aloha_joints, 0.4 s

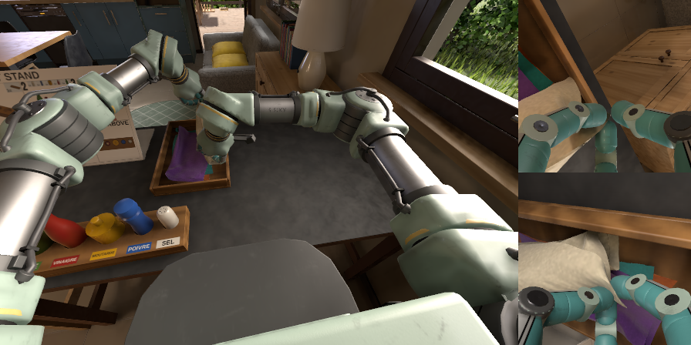R joints 89 14 -86 102 -148 97 92, 557 50 80, 47 21 -86, -78 56 -30, 0, tips 0 -1 139, 10 7 148, -7 5 146. L joints 93 12 -80 49 -131 76 21, 785 89 141, 59 -15 -80, 81 10 58, 5, tips 0 15 147, 8 -3 146, -8 -3 146. Torso joints 244. Base. Head -10 48. Camera 105 -13 478, 65 -12 -75, -17 -98 0
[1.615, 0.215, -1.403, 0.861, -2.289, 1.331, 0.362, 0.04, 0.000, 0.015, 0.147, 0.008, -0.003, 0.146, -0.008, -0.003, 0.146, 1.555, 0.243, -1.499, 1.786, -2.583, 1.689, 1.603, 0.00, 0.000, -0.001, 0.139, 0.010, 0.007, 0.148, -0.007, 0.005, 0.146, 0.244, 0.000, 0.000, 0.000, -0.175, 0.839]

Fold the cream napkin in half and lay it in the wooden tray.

[1.612, 0.217, -1.403, 0.863, -2.290, 1.328, 0.364, 0.00, 0.000, 0.014, 0.147, 0.003, -0.003, 0.144, -0.005, -0.003, 0.145, 1.556, 0.241, -1.499, 1.784, -2.583, 1.690, 1.602, 0.00, 0.000, 0.005, 0.135, 0.003, 0.002, 0.144, -0.003, 0.002, 0.144, 0.244, 0.000, 0.000, 0.000, -0.176, 0.839]
